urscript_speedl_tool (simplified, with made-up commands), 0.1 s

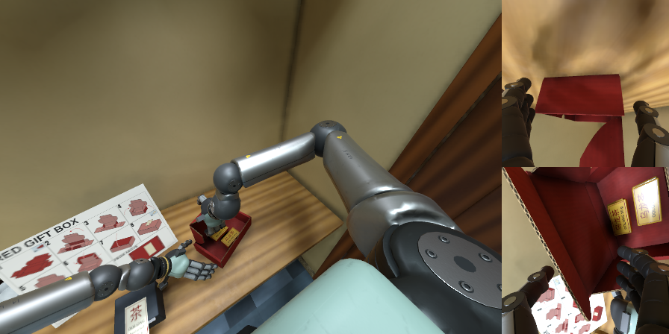R -164 559 366, -43 81 40, 48 57 -67, 87, tips 0 -53 145, 23 51 147, 0 52 147, -23 51 147. L -200 710 281, 48 73 50, -72 -1 70, 126, tips 0 77 143, 23 -79 144, 0 -79 144, -23 -79 144. Base. Camera 1550, 0 66 75, 100 0 0

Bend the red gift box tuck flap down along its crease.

right: speedl(in_tool([-0.004, 0.001, -0.002, 0.00, 0.00, 0.00]), a=5)
right: rq_move(79)
right: set_thumb([0.000, 0.000, 0.000])
right: set_index([0.000, 0.000, 0.000])
right: set_middle([0.000, 0.000, 0.000])
right: set_ring([0.000, 0.000, 0.000])
left: speedl(in_tool([-0.028, -0.027, 0.020, -0.28, -0.10, -0.31]), a=5)
left: rq_move(0)
left: set_thumb([0.000, 0.031, -0.022])
left: set_index([0.000, -0.032, -0.025])
left: set_middle([0.000, -0.032, -0.024])
left: set_ring([0.000, -0.033, -0.024])
set_base([0.000, 0.000, 0.00])
